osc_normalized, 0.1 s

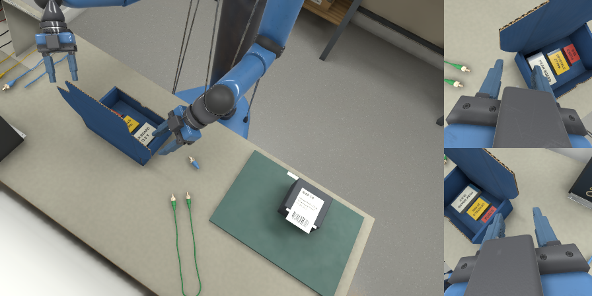R 540 -185 970, 49 61 -62, 77 -64 -1, 50. L 499 170 962, 59 -37 -72, -49 -87 6, 50. Base. Camera 758 468 1754, -41 -18 -89, -62 77 13

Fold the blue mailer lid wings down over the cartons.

[-0.004, 0.023, 0.000, 0.000, 0.000, 0.000, -0.07, 0.004, 0.055, 0.016, -0.022, -0.062, -0.077, -0.07, 0.000, 0.000, 0.000]
